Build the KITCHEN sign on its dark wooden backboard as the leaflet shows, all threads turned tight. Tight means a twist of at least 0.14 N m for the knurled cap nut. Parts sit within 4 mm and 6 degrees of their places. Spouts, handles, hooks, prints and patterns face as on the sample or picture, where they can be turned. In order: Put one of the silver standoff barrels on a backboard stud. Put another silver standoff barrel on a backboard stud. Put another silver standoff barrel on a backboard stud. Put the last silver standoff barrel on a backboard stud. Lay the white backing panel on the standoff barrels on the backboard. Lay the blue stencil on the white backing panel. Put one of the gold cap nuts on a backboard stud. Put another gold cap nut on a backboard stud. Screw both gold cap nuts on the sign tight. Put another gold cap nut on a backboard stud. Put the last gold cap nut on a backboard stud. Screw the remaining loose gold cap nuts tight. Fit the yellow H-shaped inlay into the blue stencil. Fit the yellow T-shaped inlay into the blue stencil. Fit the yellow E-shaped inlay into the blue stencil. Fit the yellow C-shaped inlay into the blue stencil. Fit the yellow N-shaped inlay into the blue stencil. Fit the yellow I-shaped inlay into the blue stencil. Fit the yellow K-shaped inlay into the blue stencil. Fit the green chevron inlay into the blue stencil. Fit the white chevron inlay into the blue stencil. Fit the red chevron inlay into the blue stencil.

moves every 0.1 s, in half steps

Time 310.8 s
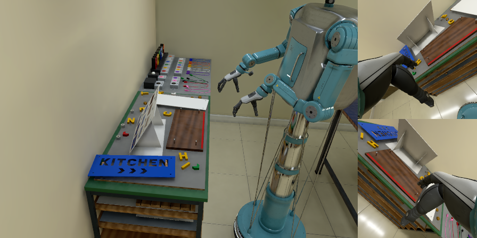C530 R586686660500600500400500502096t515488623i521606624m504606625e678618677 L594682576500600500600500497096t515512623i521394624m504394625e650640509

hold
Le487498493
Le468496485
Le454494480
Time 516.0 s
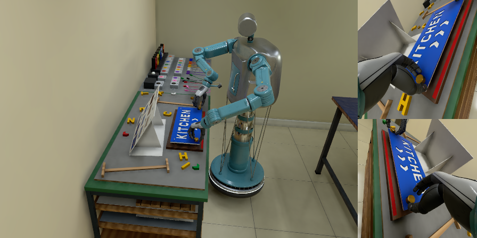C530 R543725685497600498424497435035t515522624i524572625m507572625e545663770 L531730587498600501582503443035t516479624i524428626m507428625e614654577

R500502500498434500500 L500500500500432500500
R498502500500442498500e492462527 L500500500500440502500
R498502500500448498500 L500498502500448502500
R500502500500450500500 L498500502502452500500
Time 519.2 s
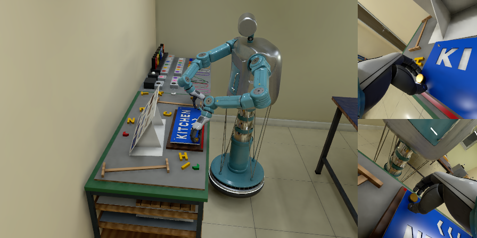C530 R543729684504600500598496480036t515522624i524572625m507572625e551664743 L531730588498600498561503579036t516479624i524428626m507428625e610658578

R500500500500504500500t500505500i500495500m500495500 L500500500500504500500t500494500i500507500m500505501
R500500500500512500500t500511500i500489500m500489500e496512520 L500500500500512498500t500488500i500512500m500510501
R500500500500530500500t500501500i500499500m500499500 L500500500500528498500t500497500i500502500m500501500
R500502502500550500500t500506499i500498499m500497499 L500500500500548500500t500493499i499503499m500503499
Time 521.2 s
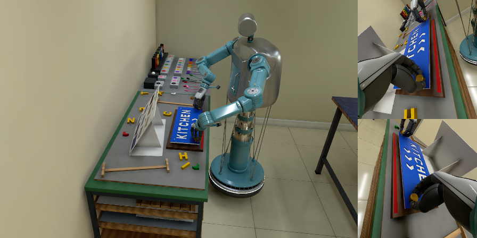C530 R543730685498600498423498436020t512529624i523564625m506563624e555683776 L531730587498600503532504405020t516470624i524436625m507435624e602660581

R499500494500606502500 L498498502500592500500
R499500494500608502500 L500498502500572498500t499485496i499506498m499505499
R501500494502608500500e526512393 L500498502500546498500
R501500494502606500500t506516496m500497499e506476395 L500498502500522498500
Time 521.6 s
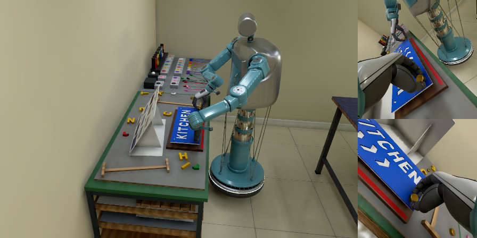C530 R543730684498600499400498498020t512529624i523564624m506563624e562691758 L531730587499600504490504401020t516471624i524437625m506436625e585663591

R501500494502592502500e477430406
R500500496502574502500e467410423
R498498498502550502500e477430446
hold
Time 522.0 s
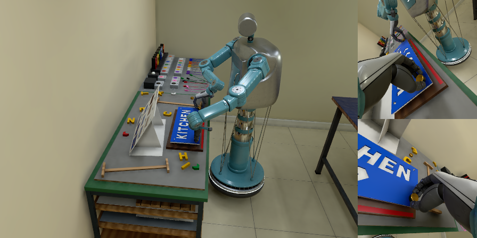C530 R543730684497600501414497551020t513530624i523565625m506564624e557677743 L531730587500600504487504401020t515471624i524437625m506436625e583663592

hold
hold
R496500498500496500500t504509498i499495499m500496499 L498500504500496498500t500489497i499504499m500503499
R496500498500488500500t501503500i500499500m500499500 L498500504500488498500t500497500i500501500m500501500
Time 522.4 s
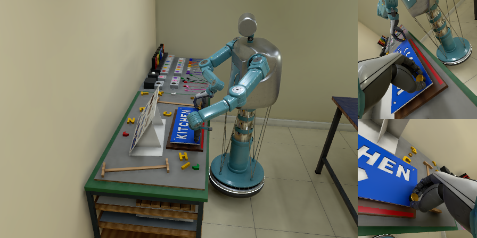C530 R543730684497600501413497550020t513530624i523565625m506564625e557676742 L531730587500600504489504401020t515471624i524436625m506436625e584663592

R498500498502470500500t500499500i500501500m500501500e492502521 L500500502498470500500t500501500i500499500m500499500
R498500498502450500500t500499500i500502500m500502500e492514539 L500500502498452500500t500501500i500498500m500498500
R498500498502424500500t501499500i500502500m500502500e492528567 L502500502500428500500t500501500i500498500m500497500
R498500500500406500500t501498500i500503500m500502500e490526589 L502500500502410500500t500501500i500497500m500497500
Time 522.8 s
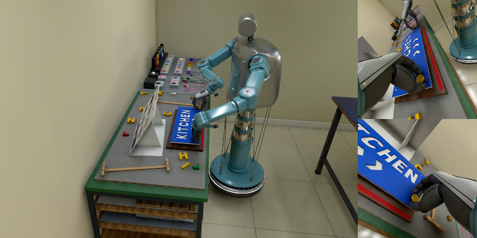C530 R543730684497600500400497509025t512527624i523567625m506567625e555679751 L531730587498600502529503404025t515474625i524434625m506433625e596662584

R498500502500398500500t501495500i500505500m500505500 L502498500502402500500t500505499i500494500m500495500
R498500504500398500500t502494500i500503500 L502500502500402500500
R498500502500408500500t502496500i500502500 L502502502500412500500t500504500
R500500502500422500500m501501500e478460562 L504502500500424500500
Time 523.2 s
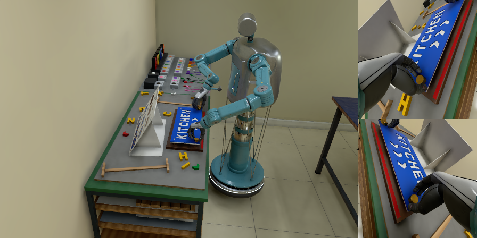C530 R543729684497600498417496444035t514522624i523571625m506571625e551676769 L531730588498600501582502443035t515478624i524429625m506429625e614654577

R500502502500430500500m501501500 L502500498500432500500i500499500m501499500
R498500502500438500500i500501500 L500500500500440502500
R498500500500446498500 L500500502502448502500
R498500500500450498500 L502500502502452500500
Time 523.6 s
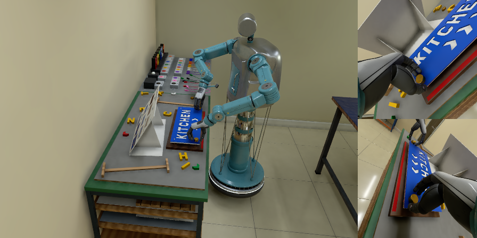C530 R543729684498600497449497414036t515521624i523572625m507572625e547668777 L531730588497600500598503480036t515479625i524428625m507428625e619650576

R498502500500448500500e487452507 L500500500500450500500
R500500500500446500500 L500500500500448500500
R500500500500446500500 L498500500500446500500
R500500500500444498500 L498500500500446500500
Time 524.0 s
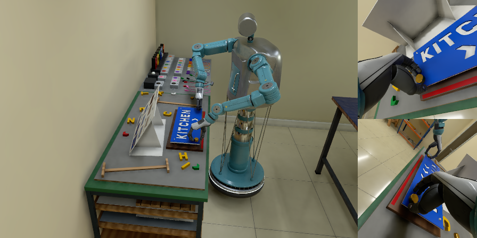C530 R543730684499600497485497401036t515521624i523572625m507572625e544658778 L531730588498600499598503517036t515479625i524428625m507428625e620650575

R498500500500444500500 L498500498500446502500
R496498498500448500500e496488482 L498498498500446502500
R500498498500448500500e506542497 L498498500500448500500e476512504
R502500500500446498500e514572501 L500500502500450500500
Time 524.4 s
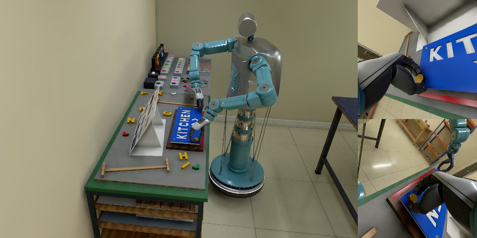C530 R543729684500600497523497403036t515521624i523572625m507572625e543655774 L531730588497600498585503553036t515479625i524428625m507428625e617652576

R500500502500440500500e517572486 L498498500498450500500
R502502502500422500500 L500502500500448500500
R502502500500404500500 L500500500500452500500
R500500498500394500500 L500500500500472500500
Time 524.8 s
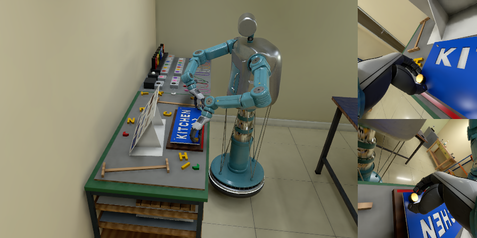C530 R543730684503600498573496432036t515521624i523572625m507572625e547666766 L531729588498600497562503578036t515479625i524428625m507428625e611656578

R502500498500400502500
R502498498500416502500
R500498500500440502500 L500500500500500498500
R498500500502468502500 L500500500
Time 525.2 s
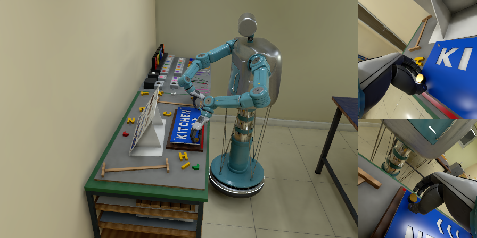C530 R543729684504600498598496479036t515521624i523572625m507572625e551666745 L531730588498600497561503579036t515479625i524428625m507428625e610657578

L500500500500500500500
hold
hold
R500500500500506500500t500501500 L500500500500504500500t500498500m500501500
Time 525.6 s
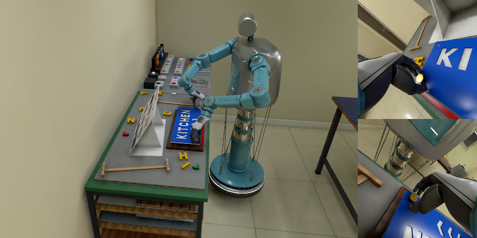C530 R543730684503600499598497480036t515521624i523572625m507572625e552665743 L531730588498600497561503579036t515479625i524428625m507428625e610657578

R500500500500512500500t500507500i500495500m500494500 L500500498500512500500t500492500i500506500m500507500
R500500502500530500500t500512500i500489500m500489500 L500500498500530500500t500488500i500511500m500511500
R498500502500550500500t500510500 L500500500500548500500t500497499i500501500m500501500
R498500502500576500500t501502499i500501500m499500500 L502502500500572500500t501493498i499502499m499502499
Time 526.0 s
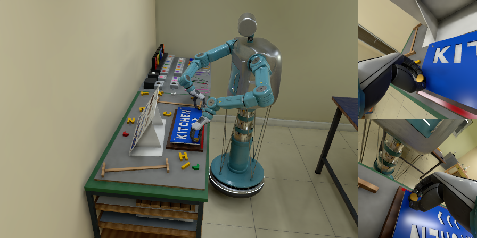C530 R543729684503600499589497455021t514528625i524565626m507564625e549667751 L531730588498600498580503560024t515473625i524434625m507434625e613655577

R500502500500590500500t502507498i499500499m499501499e484508608 L502502500500586500500t501487496i499503499m499504498
R502500500498584500500t502513496i499497498m499498498 L502500498500580500500t501485496i499506499m499507498
R502498500498568498500t502513496i499495498m500496498 L500498498502566500500m500506498
R502500500498560498500t502514496i499493498m500494498 L498500498502558500500t500487496i499507498m500508497
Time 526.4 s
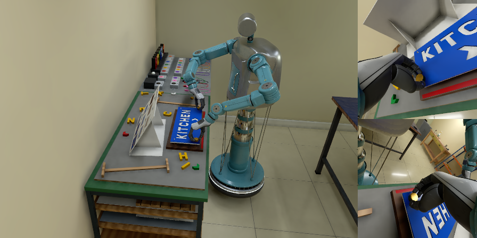C530 R542730684501600497551497414020t514530624i523566624m506564624e547668770 L531730588498600500599502511020t516469624i523434625m506434625e620650575

R502500498500558500500 L498500500500554502500
R502498498500554500500e495476531 L500498500500552502500
R502500498500552500500t502514496m500496499 L500498498500550500500
R504500498500550500500e504506524 L500500498500550500500
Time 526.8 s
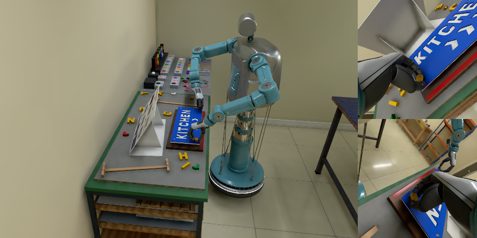C530 R543730685500600497514497401020t514530624i523565624m506563624e546664777 L531730587497600501597503474020t516470624i523435625m506435625e619649576

R504500498500554500500e514534523 L500500500500554500500
R502500498500564500500 L498500500500564500500
R502500496500574500500 L498498500500572500500
R502500496500586500500 L498498500502582502500
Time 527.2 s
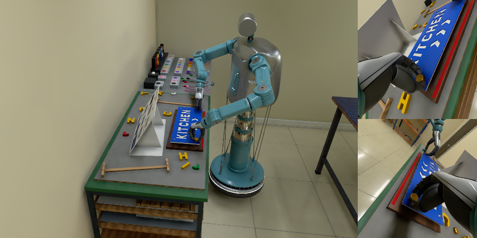C530 R543730685499600498474498403020t513530624i523565624m506563624e549671781 L531730587498600501579503439020t516470624i523435625m506435625e614653577

R502500496500596500500 L498500500502592500500
R500500496500604502500 L498500502500600500500
R499500494500606502500 L498500502500602500500e390528548
R499500494500606502500t505514496 L498500502500590498500
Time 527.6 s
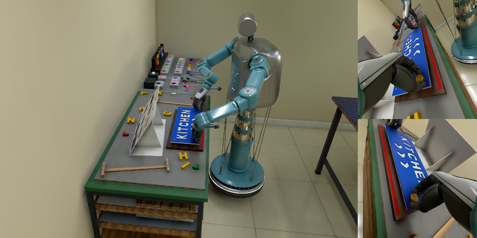C530 R543730684498600498412497452020t512529624i523564624m506563624e556685773 L531730587498600503515504401020t516470624i523435625m506435625e596661584

R497500494500606502500e537540400 L498498502500574498500
R500500496502608502500e528514395 L500498504500548498500t499485496m500506498
R500500496502608502500e514486394 L500498504500522498500
R499500494502594500500e485440405
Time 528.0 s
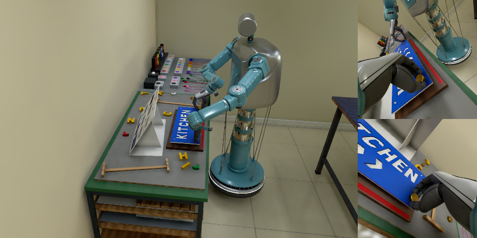C530 R543730684497600500403497525020t513530624i523565624m506563624e561689753 L531730587499600504487504401020t516470624i523435625m506435625e584662591

R499500494502576500500e469412423
R498498496502550502500e477430446
L500500502
hold
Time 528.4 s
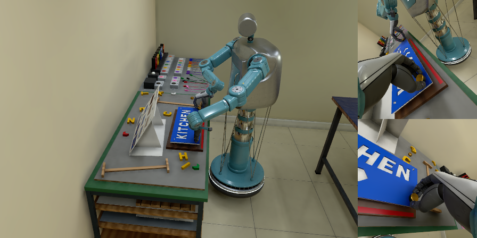C530 R543730684497600502414497551020t513530624i523565624m506564624e557677742 L531730587499600504487503401020t516470624i523435625m506435625e583662591

Rt506514496m500494498
hold
R500500500500500500500
hold
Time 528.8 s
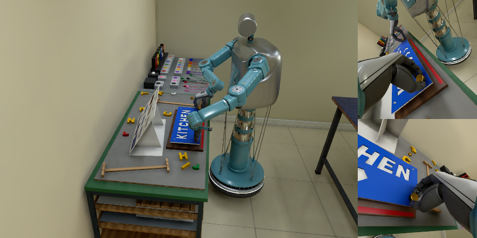C530 R544730684497600501414497551020t514530624i523565625m506563624e557677742 L531730587499600504487503401020t516470624i523435625m506435625e583662591

Lt498485496
hold
Rt504511497i500495499m500496498 Lt499488496i500504499m500505498
R496500496502496500500t501504499i500498499m500498499 L500498504500496498500t500495499i500502500m500502500
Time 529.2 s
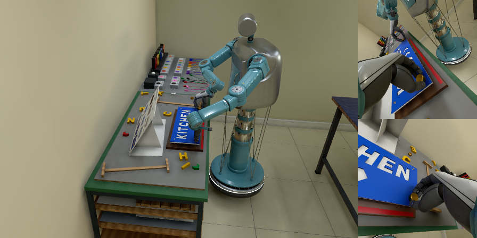C530 R544730684497600501414497551020t515530624i523566625m506564624e557677742 L531730587499600503488503401020t515470624i524435625m506435625e583662591

R496498496502490500500t500499500i500501500m500501500 L500498504500490498500t501500500i500499500m500499500
R496498496502472500500t500499500m500501500 L500500502500474498500t501501500
R498500498500452500500t501499500i500502500m500502500e487504537 L500500502500454498500t501501500i500498500m500498500
R498500500500428500500t501498500i500503500m500502500e490524565 L502500500500430500500t500501500i500497500m500497500
